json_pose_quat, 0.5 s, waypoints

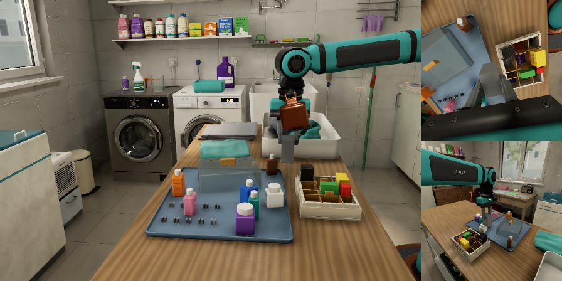R 599 179 1001, 1 0 -100, -100 -5 -1, 36. Base. Camera 541 1150 1293, 28 -91 -29, -96 -29 -3
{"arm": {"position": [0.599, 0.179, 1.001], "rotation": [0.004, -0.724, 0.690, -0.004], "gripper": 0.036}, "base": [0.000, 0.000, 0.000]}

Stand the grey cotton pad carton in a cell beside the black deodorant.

{"arm": {"position": [0.535, 0.190, 0.983], "rotation": [0.001, -0.749, 0.662, -0.002], "gripper": 0.026}}
